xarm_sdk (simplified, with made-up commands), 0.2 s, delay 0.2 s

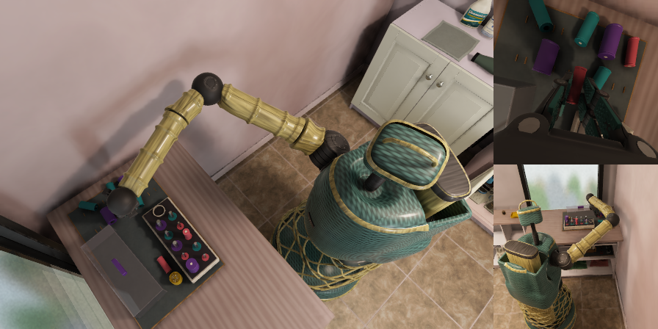R 870 -206 79, 18 -30 -94, -89 -46 -2, 22. Base. Camera 571 294 1212, -14 -45 -88, -97 25 3
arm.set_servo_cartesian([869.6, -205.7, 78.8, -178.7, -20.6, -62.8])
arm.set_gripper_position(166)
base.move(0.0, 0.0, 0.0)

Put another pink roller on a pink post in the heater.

arm.set_servo_cartesian([820.9, -159.0, 143.0, -177.3, -10.7, -77.6])
arm.set_gripper_position(107)
base.move(0.1, 0.0, 0.0)
